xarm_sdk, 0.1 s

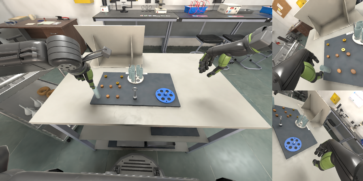R 437 -278 1029, 0 0 -100, 86 51 0, 16, tips 15 31 124, 22 62 125, 4 62 125, -13 62 121, -28 65 109. L 415 222 965, 0 0 -100, -88 -48 0, 19, tips 15 -23 124, 15 -71 126, 6 -43 74, -10 -40 66, -21 -39 60. Base. Head 2 48. Camera 100 3 1274, 67 3 -74, 4 -100 0
right.set_servo_cartesian([437.1, -277.9, 1029.0, 179.7, 0.0, 120.4])
right.set_gripper_position(144)
right.move_thumb(14.7, 31.0, 124.5)
right.move_index(21.5, 62.0, 125.3)
right.move_middle(3.7, 62.4, 125.3)
right.move_ring(-12.6, 62.4, 121.1)
right.move_little(-28.0, 65.0, 109.3)
left.set_servo_cartesian([415.0, 222.4, 965.3, 180.0, 0.1, -61.2])
left.set_gripper_position(172)
left.move_thumb(14.7, -22.7, 124.0)
left.move_index(15.4, -70.9, 125.6)
left.move_middle(6.3, -43.4, 74.4)
left.move_ring(-10.0, -39.8, 66.0)
left.move_little(-21.4, -39.1, 59.6)
base.move(0.0, 0.0, 0.0)
head.move(2.3, 48.0)

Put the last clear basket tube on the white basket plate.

right.set_servo_cartesian([437.0, -277.7, 1029.0, 179.7, 0.0, 120.4])
right.set_gripper_position(143)
right.move_thumb(14.7, 30.2, 124.5)
right.move_middle(3.7, 62.8, 125.3)
right.move_little(-28.0, 65.1, 109.3)
left.set_servo_cartesian([415.9, 222.9, 944.4, 179.9, 0.1, -61.2])
left.move_thumb(15.0, -23.4, 124.1)
left.move_index(14.4, -70.8, 125.6)
left.move_middle(6.2, -43.4, 74.5)
left.move_ring(-10.1, -39.9, 65.7)
left.move_little(-20.7, -39.2, 59.1)
base.move(0.0, 0.1, 0.0)
